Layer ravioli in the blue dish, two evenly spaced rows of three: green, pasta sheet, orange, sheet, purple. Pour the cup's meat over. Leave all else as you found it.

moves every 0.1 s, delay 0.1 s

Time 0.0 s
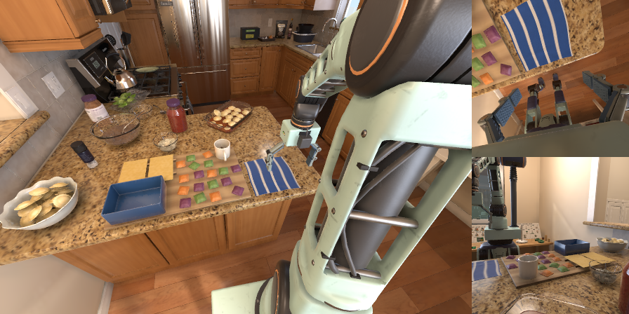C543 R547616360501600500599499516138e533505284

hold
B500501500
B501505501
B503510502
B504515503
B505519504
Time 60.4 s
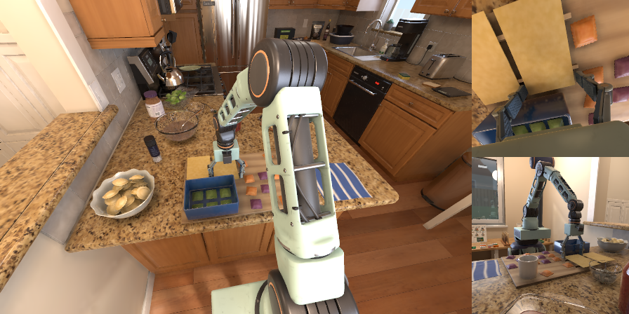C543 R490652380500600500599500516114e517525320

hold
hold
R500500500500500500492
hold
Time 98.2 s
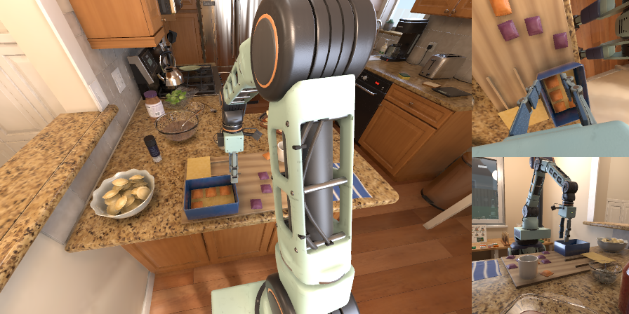C543 R500627364501599487511487402056e517512301

R550511522505502499500
R550512522504502499500
R550513523504501500500
R548513521505501500500e520508514
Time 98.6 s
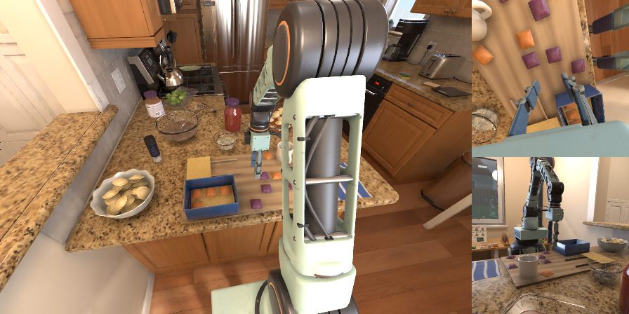C543 R522632374501600493509493401056e523514306

R546513520505502500500
R537515516504501500500
R527518512503501500500
R515516507
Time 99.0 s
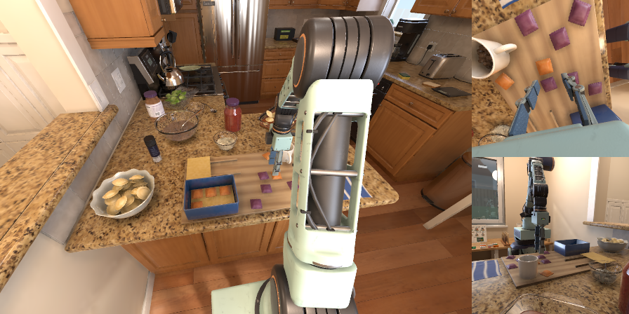C543 R541638382500600499508499400056e531518312

R506514503
R501508500
hold
hold
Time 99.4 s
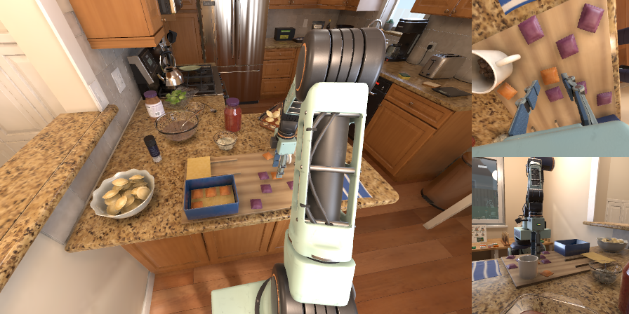C543 R546644384500600500507500400056e533521316

hold
hold
R501505500
R502511500
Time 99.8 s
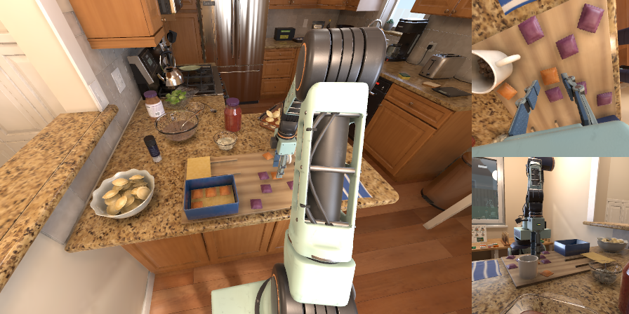C543 R546644384500600500507500400056e533521316

R502513500
R501511500
R500509500
R500508500
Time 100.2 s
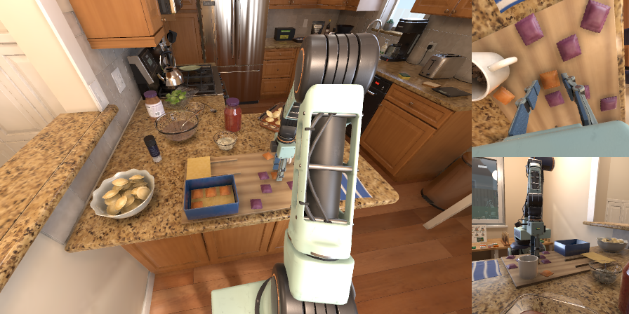C543 R546649384500600500507500400056e533523318

R500506500
R500504500
R500502500
hold
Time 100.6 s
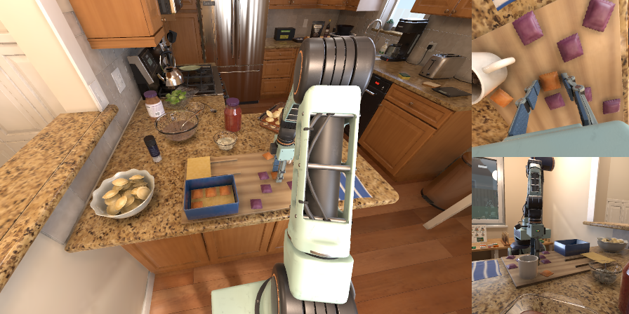C543 R546651384500600500507500400056e533524320

R500501500500500500484
hold
hold
R500501500
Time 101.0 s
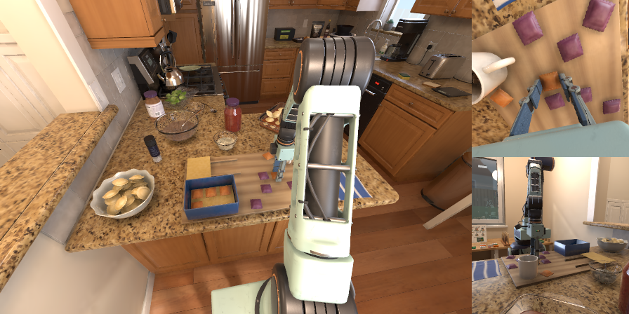C543 R546651384500600500507500400045e533524320

hold
hold
R499490500
R497479498
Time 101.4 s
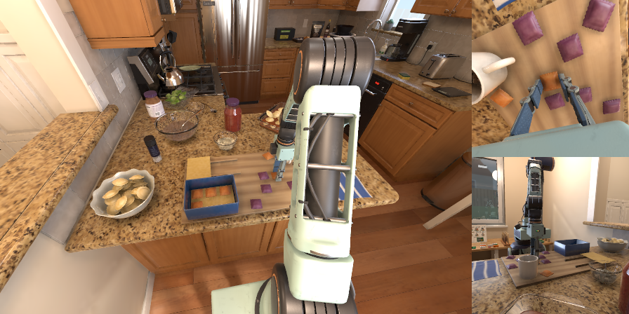C543 R546651384500600500507500400042e533524320

R486471493499500500500
R474470487497499500500
R463475483496498499500
R458482480495498499500
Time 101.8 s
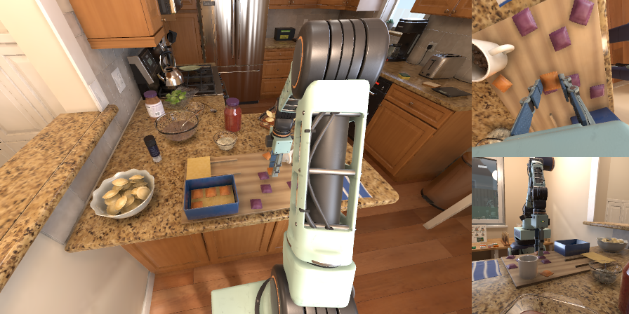C543 R539639380500600498508498400042e530518313

R455485478495499500500
R456485478495499500500
R455485478495498500500
R454486478495498500500
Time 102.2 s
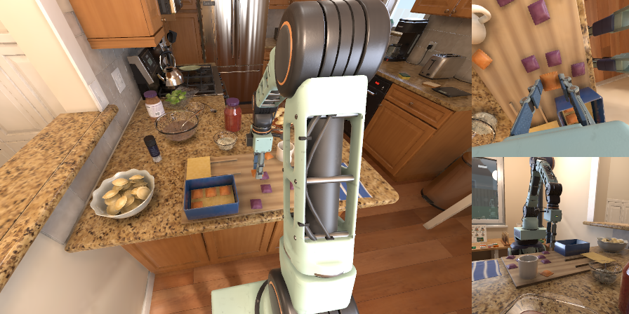C543 R519632371501600491510491401042e523514305

R455488478495498500500
R454489478495498500500
R453491478495498500500
R454493478495499500500
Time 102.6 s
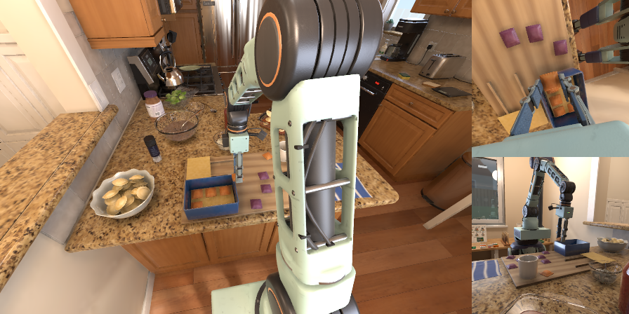C543 R499627361503599485513485402042e517512300

R456494478495499500500
R460496480495498500500
R467502482496498500500
R476508485497499500500
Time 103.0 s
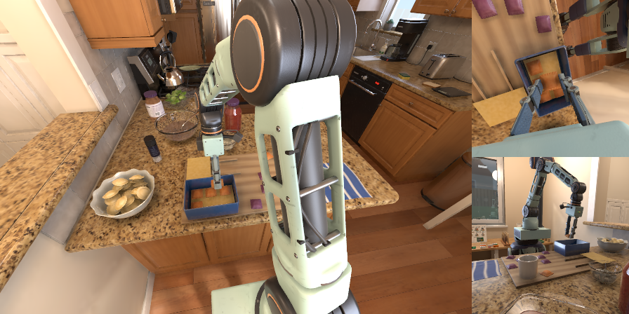C543 R481625352504598478515478404042e511512299

R487510490
R495510495
R499507498
hold
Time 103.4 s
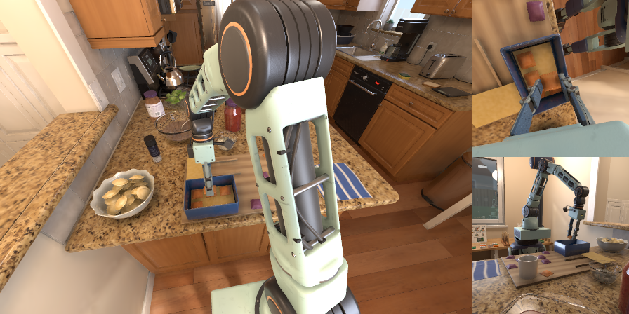C543 R476628348504597476516476404042e508514300

hold
hold
R501510497e502502505
R501521495
R501525495
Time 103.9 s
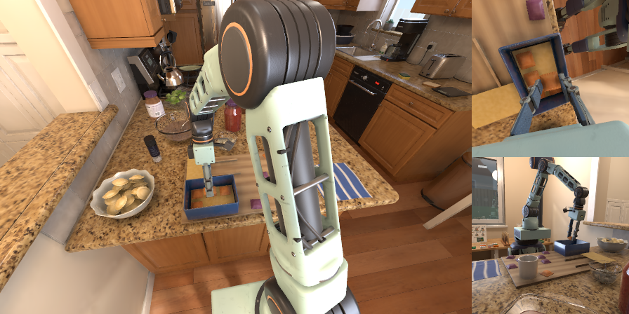C543 R476631348504597476516476404042e508514301

R501522494
R501518495
R501515496
R500511498
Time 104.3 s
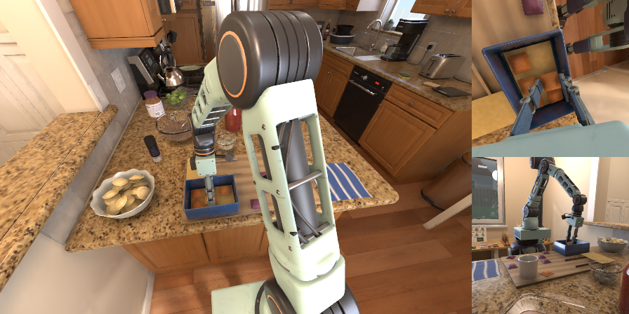C543 R476640345504597476516476404042e507516305

R500508498500500500505
hold
hold
hold
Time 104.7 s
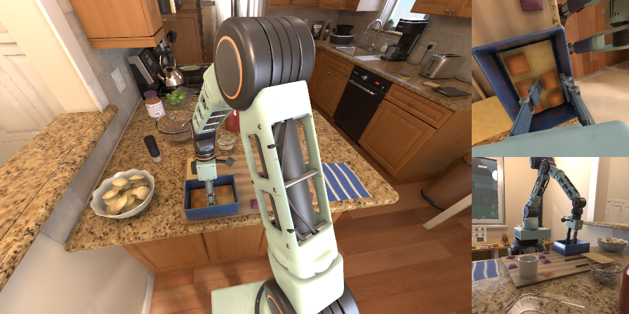C543 R476644345504597476516476404047e506517306

hold
hold
R499488503
R499475507
R501463512
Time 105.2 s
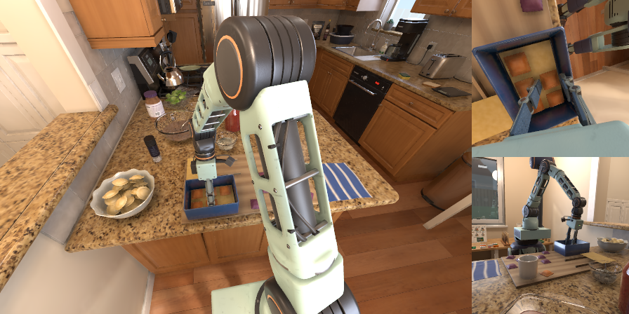C543 R476642345504597476516476404047e507517305

R505458518501499500500
R517468528502497501500
R530484537503495501500
R538496542503494501500
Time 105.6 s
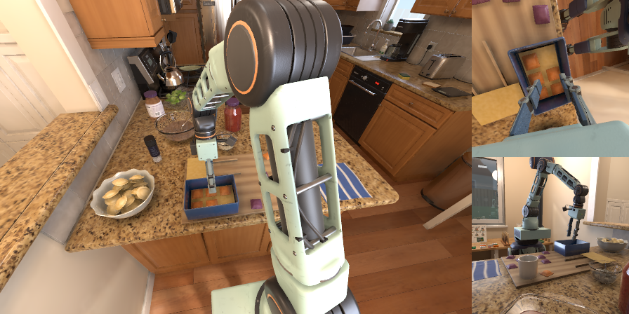C543 R479626353504598478518478404047e510514302

R540500542504493501500
R539501541504493502500
R538501540504493502500
R538502541505494501500
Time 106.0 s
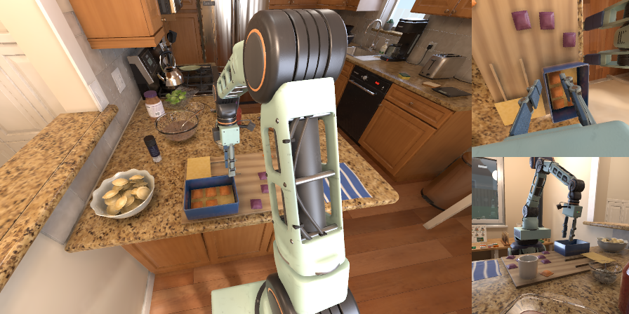C543 R496625371503599483528483405047e515516308

R538502541505494501509
R538502540505493501500
R539502541505493501500
R538501541505494501500
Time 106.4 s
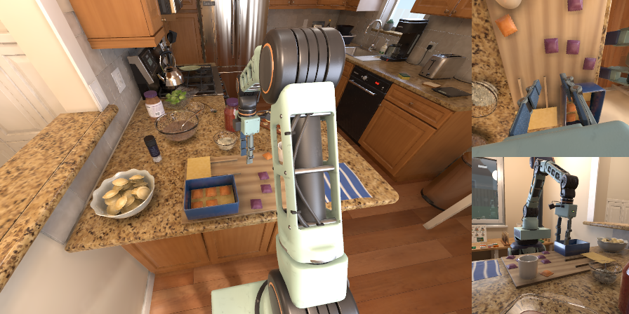C543 R513626388503599490537489408055e521522317

R538501540505494501500
R538502540505494502500
R537504539504494502500
R533514534504494501500
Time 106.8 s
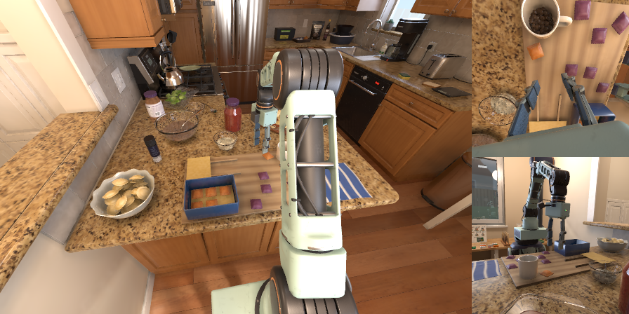C543 R529626406501600496546496411056e528530326

R524525526504496500500
R513531515503498500500
R504532505
R499526500
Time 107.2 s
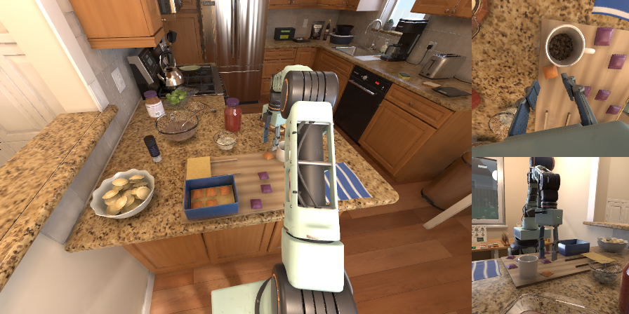C543 R541635418500600500552500414056e534540334

R499517499
R499508499
hold
hold
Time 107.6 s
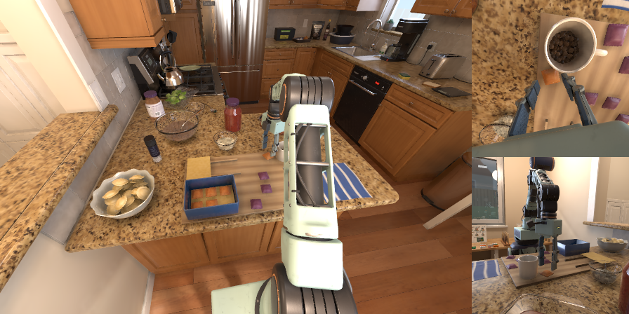C543 R541643418500600501552501414056e534542336

hold
hold
R501506500
R502511499e505505503
R502513499
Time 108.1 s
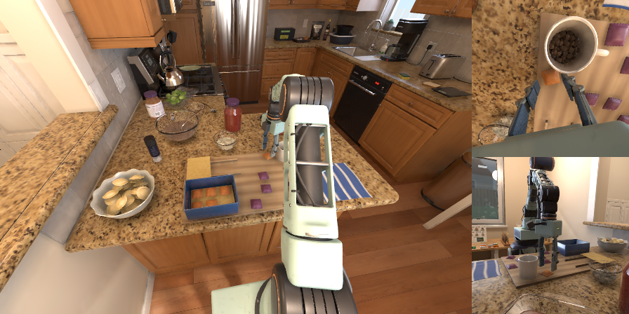C543 R540644418500600501552501414056e534543336

R501511499
R500509500
R500508500
R501506500
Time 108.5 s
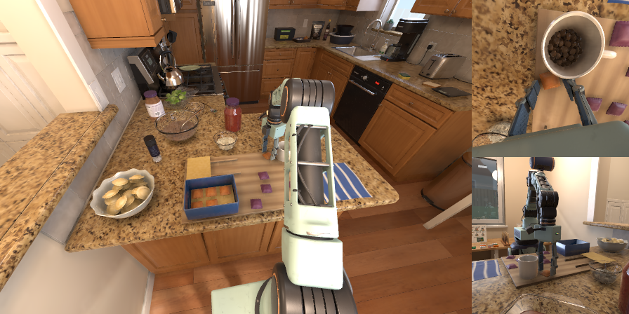C543 R541649417500600501552501414056e535544337

R500504500
R500502500
hold
R500501500500500500484
hold
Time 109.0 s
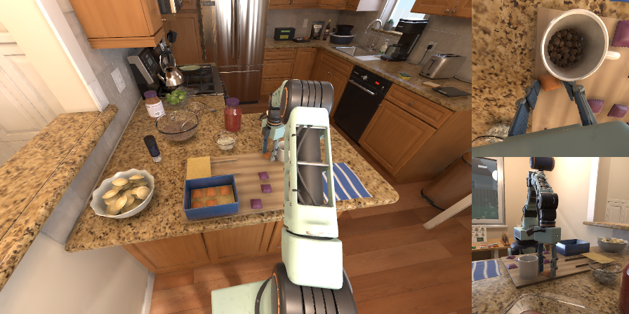C543 R541651417500600501552501414056e535545338

hold
hold
hold
hold
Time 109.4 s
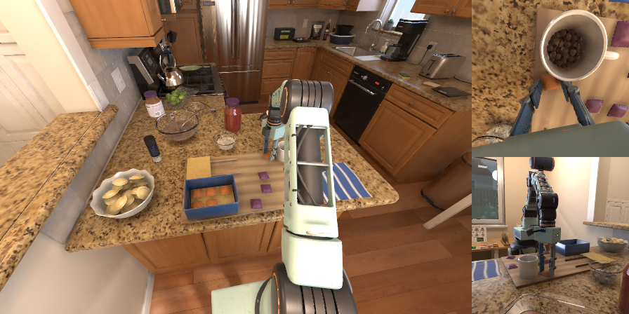C543 R541651417500600501552500414042e535545338

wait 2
R499490501
R499476501
R500461501
R499453498
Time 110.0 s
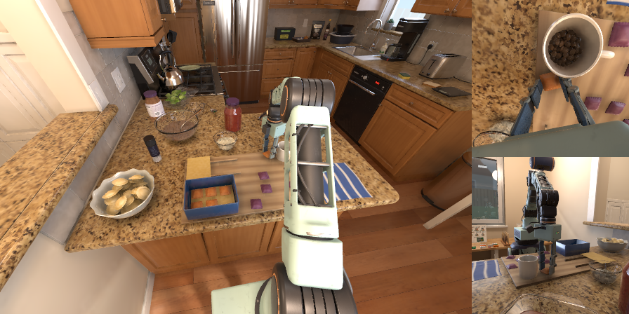C543 R541646417500600501552501414042e535543336

R491456489498502500500
R482465477497504499500
R474479467496505498500
R469491460495507498500
